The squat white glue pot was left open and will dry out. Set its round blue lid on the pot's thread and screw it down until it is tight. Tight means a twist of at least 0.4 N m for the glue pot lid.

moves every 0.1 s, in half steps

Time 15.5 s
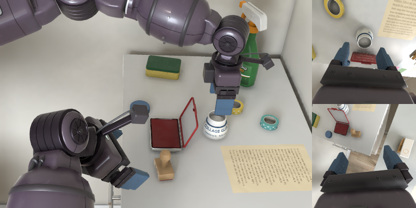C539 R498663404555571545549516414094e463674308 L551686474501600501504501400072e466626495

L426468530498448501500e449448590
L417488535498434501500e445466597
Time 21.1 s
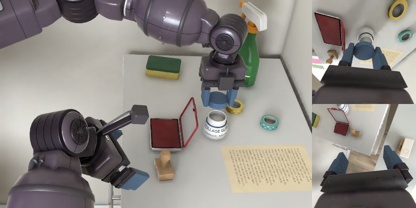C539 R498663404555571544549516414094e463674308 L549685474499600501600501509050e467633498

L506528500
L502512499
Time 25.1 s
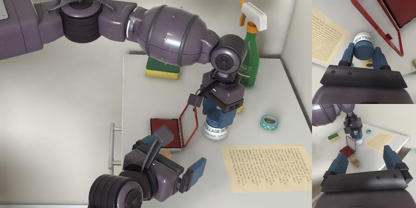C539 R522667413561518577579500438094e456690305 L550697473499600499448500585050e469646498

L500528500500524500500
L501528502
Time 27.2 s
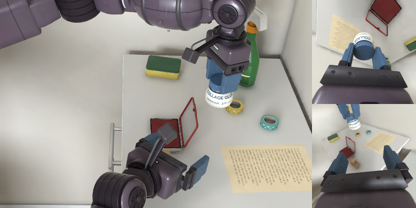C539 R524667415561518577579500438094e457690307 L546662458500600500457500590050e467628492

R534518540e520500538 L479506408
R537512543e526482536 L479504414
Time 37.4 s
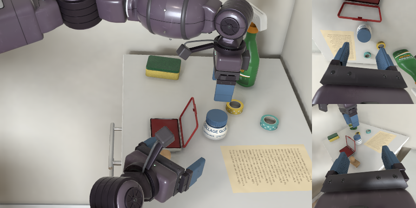C539 R523668413561518577578500438086e457684302 L550675473500600500505500600072e467636497

hold
hold
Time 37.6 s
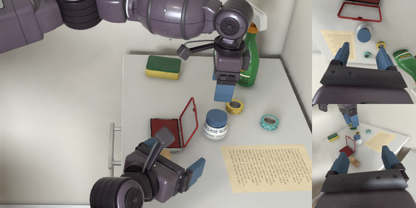C539 R523668413561518577578500438086e457684302 L550675473500600500505500600072e467636497

hold
hold
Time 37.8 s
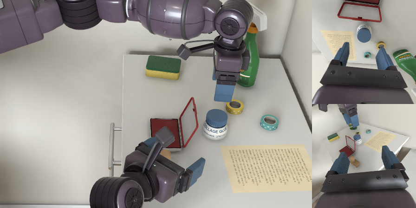C539 R523668413561518577578500438086e457684302 L550675473500600500505500600072e467636497

hold
hold
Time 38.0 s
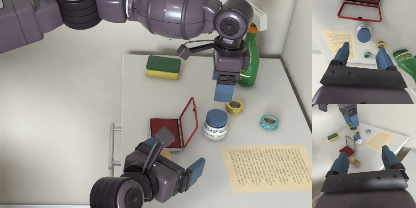C539 R523668413561518577578500438086e457684302 L550675473500600500505500600072e467636497

done
